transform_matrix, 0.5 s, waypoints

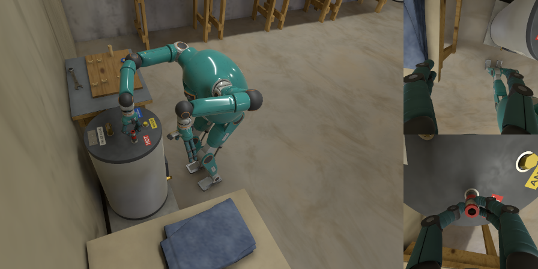R 555 63 866, 1 0 -100, -99 -16 -1, 16, tips 0 -17 144, 12 15 145, -12 17 146. L 424 428 1029, 0 0 -100, 0 -100 0, 126, tips 0 75 145, 12 -74 147, -12 -74 147. Base. Camera 819 1160 2001, -38 -57 -73, -85 52 3
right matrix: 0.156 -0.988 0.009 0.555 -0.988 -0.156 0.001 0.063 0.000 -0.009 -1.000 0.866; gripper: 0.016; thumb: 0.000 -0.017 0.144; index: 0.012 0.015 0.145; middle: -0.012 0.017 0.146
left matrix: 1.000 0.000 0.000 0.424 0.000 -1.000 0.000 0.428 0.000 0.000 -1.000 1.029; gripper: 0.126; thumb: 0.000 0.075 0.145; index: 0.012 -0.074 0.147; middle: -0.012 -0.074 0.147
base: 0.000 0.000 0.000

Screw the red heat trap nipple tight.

right matrix: -0.842 -0.539 0.011 0.554 -0.539 0.842 -0.002 0.061 -0.008 -0.008 -1.000 0.867; gripper: 0.001; thumb: 0.000 0.007 0.132; index: 0.012 -0.002 0.138; middle: -0.012 -0.003 0.138
left matrix: 1.000 0.000 0.001 0.424 0.000 -1.000 0.000 0.428 0.001 0.000 -1.000 1.029
